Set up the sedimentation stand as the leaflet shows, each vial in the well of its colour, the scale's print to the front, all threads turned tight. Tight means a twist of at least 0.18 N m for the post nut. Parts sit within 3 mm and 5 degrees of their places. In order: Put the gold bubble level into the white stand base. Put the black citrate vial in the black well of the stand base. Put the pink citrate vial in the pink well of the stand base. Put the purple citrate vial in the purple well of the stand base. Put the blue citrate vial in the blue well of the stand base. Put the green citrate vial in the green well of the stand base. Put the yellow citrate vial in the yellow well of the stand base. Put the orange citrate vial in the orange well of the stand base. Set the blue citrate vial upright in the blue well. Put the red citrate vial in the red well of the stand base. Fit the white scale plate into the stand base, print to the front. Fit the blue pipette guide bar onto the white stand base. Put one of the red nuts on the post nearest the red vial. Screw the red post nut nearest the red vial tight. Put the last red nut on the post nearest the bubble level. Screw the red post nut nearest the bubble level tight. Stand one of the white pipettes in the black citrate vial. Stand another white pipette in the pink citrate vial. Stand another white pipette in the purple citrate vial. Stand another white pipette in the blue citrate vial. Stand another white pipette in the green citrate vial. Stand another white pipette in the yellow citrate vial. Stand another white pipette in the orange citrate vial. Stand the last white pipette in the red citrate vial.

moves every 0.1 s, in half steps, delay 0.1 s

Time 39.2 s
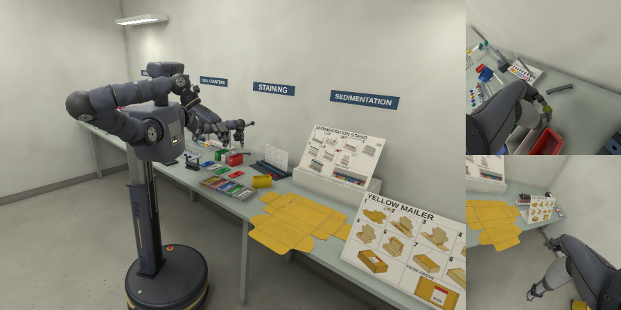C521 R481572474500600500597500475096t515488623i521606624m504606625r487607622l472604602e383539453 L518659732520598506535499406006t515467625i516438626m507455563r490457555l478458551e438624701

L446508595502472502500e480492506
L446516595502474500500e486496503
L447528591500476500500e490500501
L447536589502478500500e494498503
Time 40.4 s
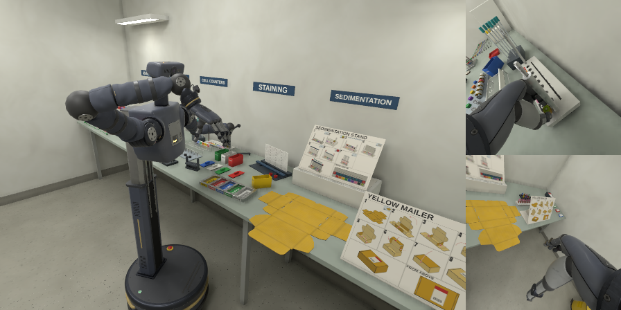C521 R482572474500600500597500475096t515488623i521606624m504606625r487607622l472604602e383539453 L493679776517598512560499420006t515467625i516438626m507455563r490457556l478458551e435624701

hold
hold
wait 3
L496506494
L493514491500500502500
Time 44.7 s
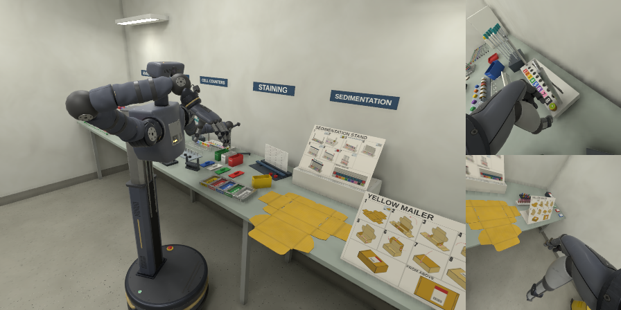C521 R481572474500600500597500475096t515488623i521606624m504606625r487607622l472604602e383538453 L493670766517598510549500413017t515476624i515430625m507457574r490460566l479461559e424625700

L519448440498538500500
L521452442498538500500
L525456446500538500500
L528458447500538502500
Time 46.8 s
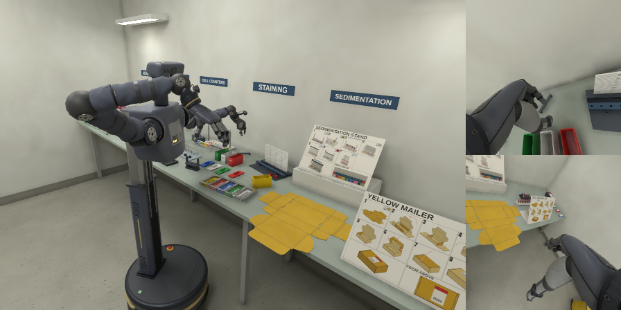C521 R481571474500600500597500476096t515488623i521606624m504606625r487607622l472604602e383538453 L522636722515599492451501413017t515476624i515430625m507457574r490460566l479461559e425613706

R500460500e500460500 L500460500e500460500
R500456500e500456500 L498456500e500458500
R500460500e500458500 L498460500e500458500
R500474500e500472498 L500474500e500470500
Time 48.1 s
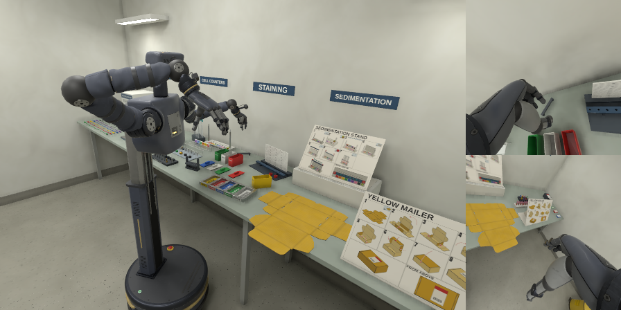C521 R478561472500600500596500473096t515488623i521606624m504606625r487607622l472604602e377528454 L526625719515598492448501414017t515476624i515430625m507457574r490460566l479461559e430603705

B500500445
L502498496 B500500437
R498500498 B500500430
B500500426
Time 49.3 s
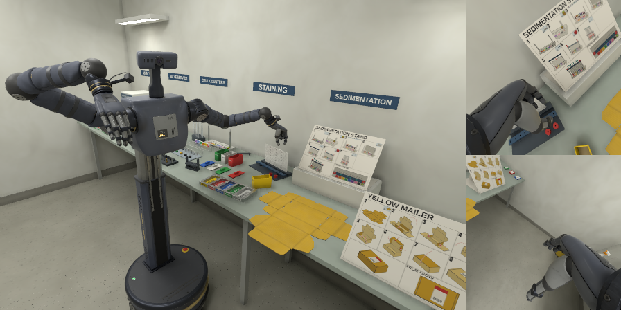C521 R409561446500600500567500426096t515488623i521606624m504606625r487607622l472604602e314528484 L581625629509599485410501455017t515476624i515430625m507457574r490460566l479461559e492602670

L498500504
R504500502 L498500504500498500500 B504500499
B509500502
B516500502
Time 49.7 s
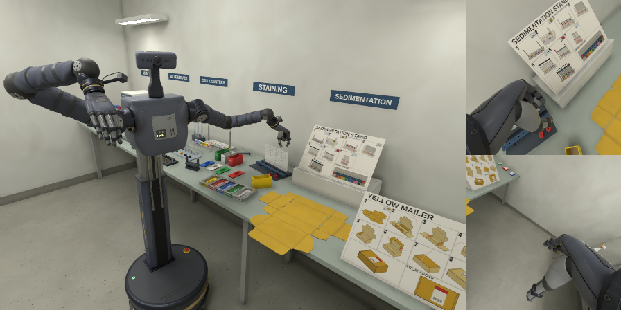C521 R406560445500600500565500424096t515488623i521606624m504606625r487607622l472604602e314528484 L582625625508599485410501457017t515476624i515430625m507457574r490460566l479461559e494603667

B523500502
B529500502
B535500503
B540500503
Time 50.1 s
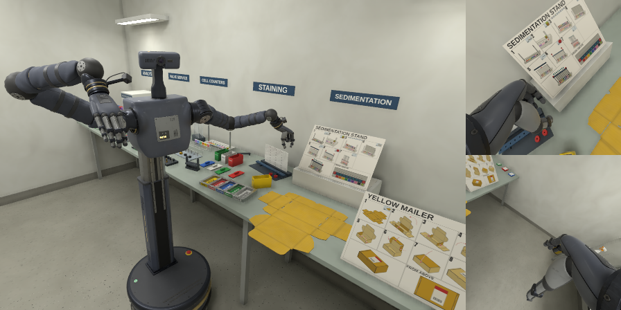C521 R414561437500600500566500425096t515488623i521606624m504606625r487607622l472604602e323528475 L589625618509599485410501457017t515476624i515430625m507457574r490460566l479461559e501603659

B545500503
B550500504
B555500505
B560500505
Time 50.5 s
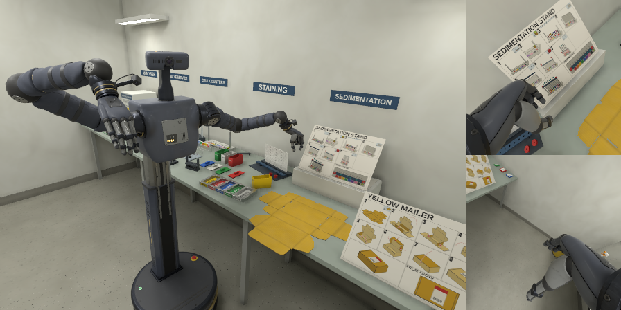C521 R428560422500600500566500425096t515488623i521606624m504606625r487607622l472604602e338528458 L602625605509599485410501456017t515476624i515430625m507457574r490460566l479461559e514603644

B563500504
B566500505
B569500505
B571501505
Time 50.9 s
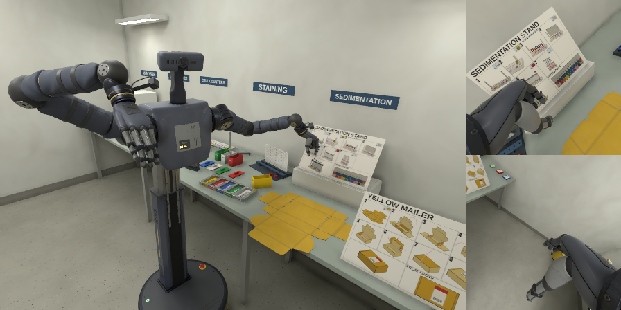C521 R449561402500600500567500426096t515488623i521606624m504606625r487607622l472604602e358528436 L620625586509599485411501454017t515476624i515430625m507457574r490460566l479461559e532603624

B573501505
B574500504
B574500503
B574500505
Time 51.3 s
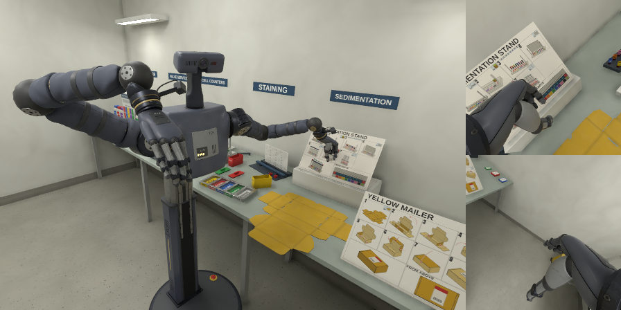C521 R472561379500600500568500427096t515488623i521606624m504606625r487607622l472604602e381528411 L641625565509599486412501453017t515476624i515430625m507457574r490460566l479461559e553603602

B573501506
B572501505
B570501504
B568500503
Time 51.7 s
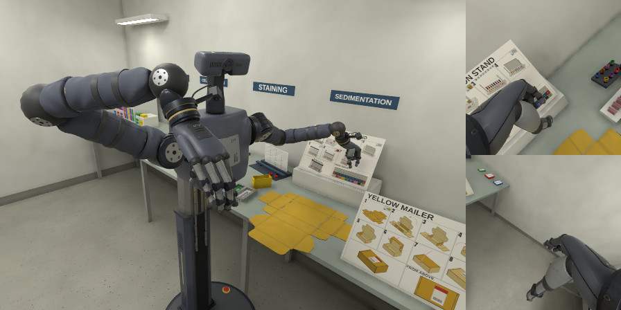C521 R496561356500600500570500428096t515488623i521606624m504606625r487607622l472604602e404528387 L661625546509599486412501452017t515476624i515430625m507457574r490460566l479461559e572603581

B565500503
B561500504
B558500505
B553500504
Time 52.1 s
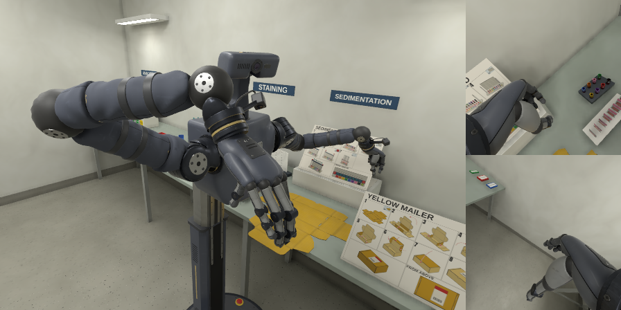C521 R517561336500600500570500429096t515488623i521606624m504606625r487607622l472604602e424528367 L680625528509599486413501451017t515476624i515430625m507457574r490460566l479461559e590603563

B549500504
B543500504
B538500503
B532500502
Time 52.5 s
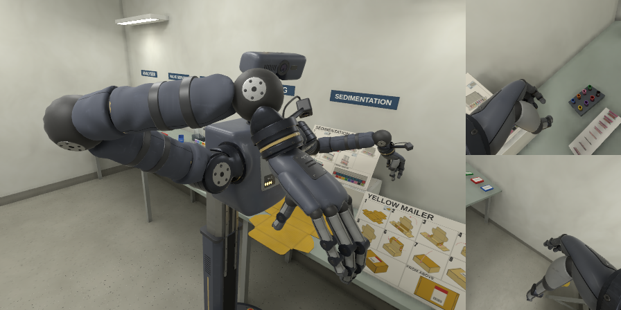C521 R533561322500600500571500430096t515488623i521606624m504606625r487607622l472604602e439528353 L694625515509599486413501450017t515476624i515430625m507457574r490460566l479461559e603603550

B527500502
R496498502 B520500502
B514500501
B507500500
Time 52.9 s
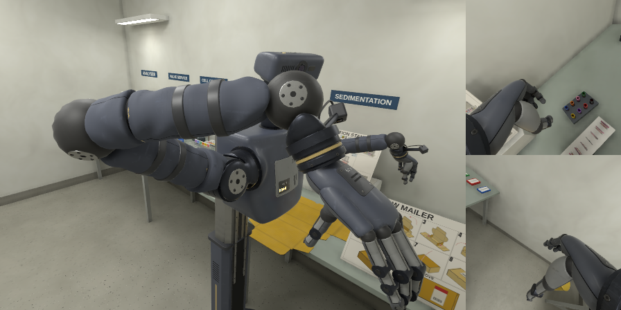C521 R541561315500600500572500430096t515488623i521606624m504606625r487607622l472604602e446528346 L701625509509599486414501449017t515476624i515430625m507457574r490460566l479461559e609603544

hold
hold
L499508492t500498500i500503500
L504524480500502500500t500497499i500504499m500499499r500500499
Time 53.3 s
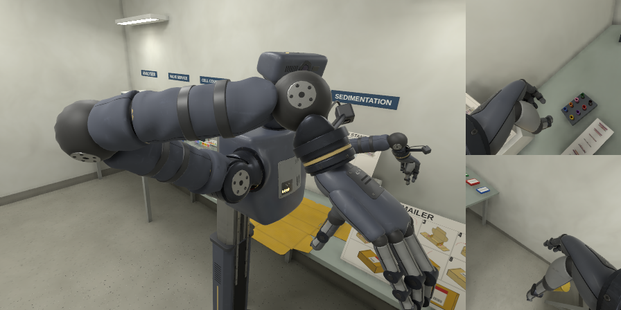C521 R541561314500600500572500430096t515488623i521606624m504606625r487607622l472604602e446528346 L701625509510599486414501449017t515476624i515430625m507457574r490460566l479461559e610603543

L513546463500510500500t500499500i500502500m500499500r499500500
L516564452500520500500t500498500i500502500r500500499
L520576446500528500500t500500501i500500501r500500501
L523582444500534500500t500497500i500503500r501500500e523488492
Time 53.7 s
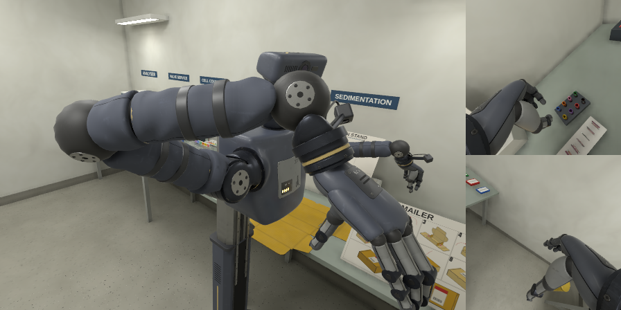C521 R542561314500600500572500430096t515488623i521606624m504606625r487607622l472604602e446528346 L704636500508599485409501458014t515473624i515433625m507456574r490460565l479461559e612603542

L530582447500536500500t500501500i500499500r500500501
L536580451500536502500i500499500
L544576456500536500500
L553572463500534500500
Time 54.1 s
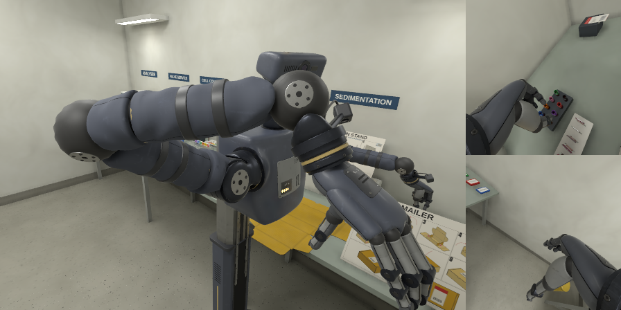C521 R541561314500600500572500430096t515488623i521606624m504606625r487607622l472604602e446528346 L711654489503599484401500484014t515474624i515433625m507456574r490460566l479461559e621598538

L558562477500530500500
L563548489500524498500
R500500500 L562540495498518498500e529552445
L552538494498512498500e517568442
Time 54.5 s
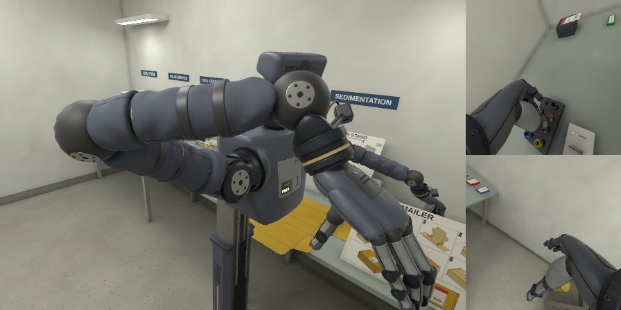C521 R542561314500600500572500430096t515488623i521606624m504606625r487607622l472604602e446528346 L723666485499599485400500504015t515474624i515433625m507456574r490460566l479461559e631601529

L538534493500506500500
L520518494
L506506497
L500500500
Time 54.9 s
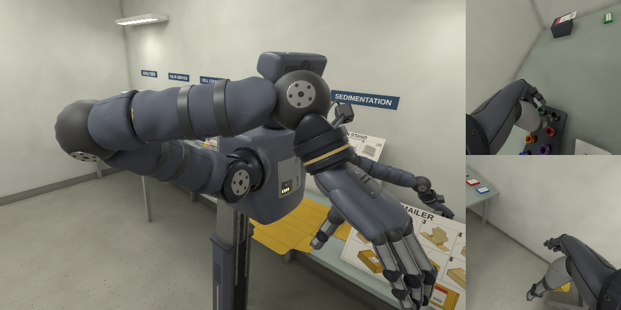C521 R542561314500600500572500430096t515488623i521606624m504606625r487607622l472604602e446528346 L730672483498599484400500508015t515474624i515433625m507456574r490460566l479461559e633608522

hold
hold
R500500500
L500500502
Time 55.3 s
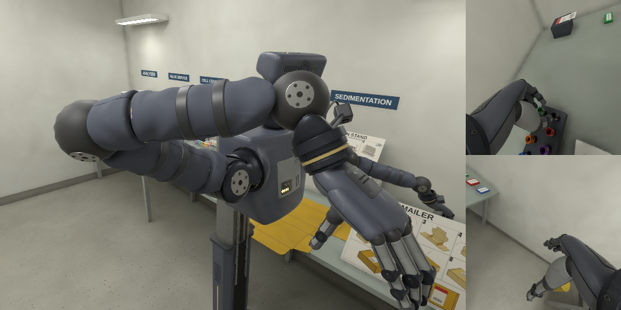C521 R542561314500600500572500430096t515488623i521606624m504606625r487607622l472604602e446528346 L730672483499599484400500508015t515474624i515433625m507456574r490460566l479461559e633608521

R500500500
hold
hold
L496512496
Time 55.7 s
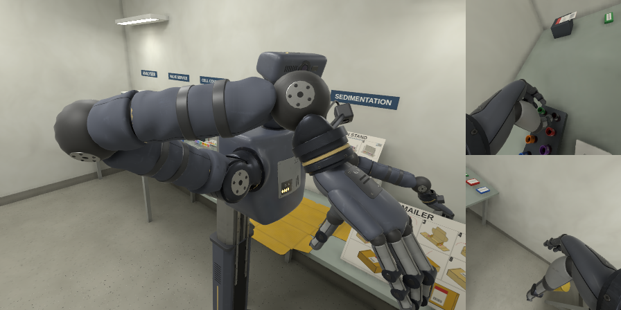C521 R542561314500600500572500430096t515488623i521606624m504606625r487607622l472604602e446528346 L730672484499599484400500508015t515474624i515433625m507456574r490460566l479461559e633608522

L491524493
L489536491
L489538493500502500500
L494534497
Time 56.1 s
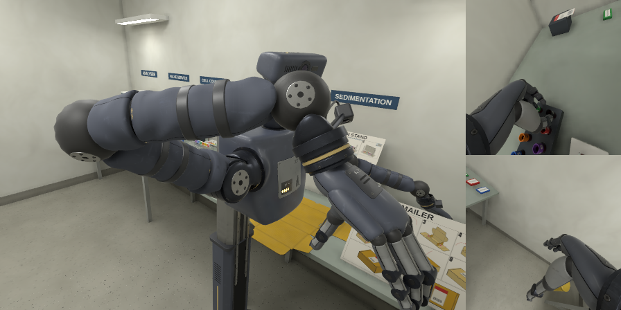C521 R542561314500600500572500430096t515488623i521606624m504606625r487607622l472604602e446528346 L728678482499599484400500508015t515474624i515433625m507456574r490460566l479461559e632611520

L498528498
L500516500
hold
hold
